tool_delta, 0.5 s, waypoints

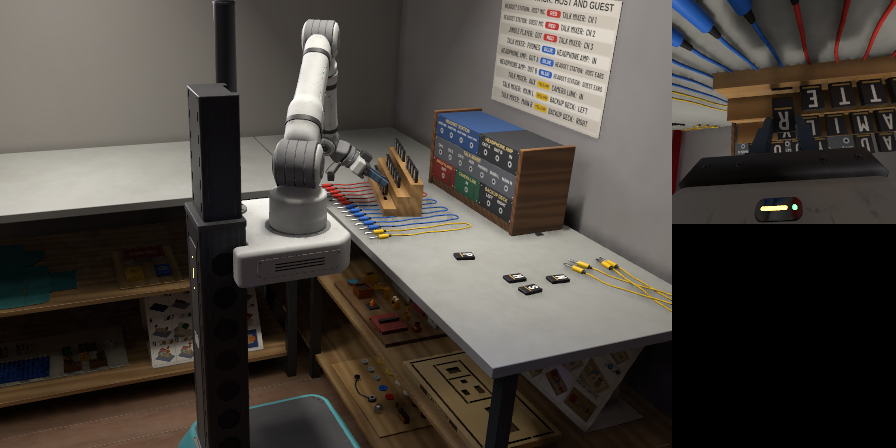R 171 709 2128, 81 58 8, -9 0 100, 31. Base. Camera 796, 1 38 93, 100 -3 0

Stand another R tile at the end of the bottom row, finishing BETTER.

R520500514499501499491
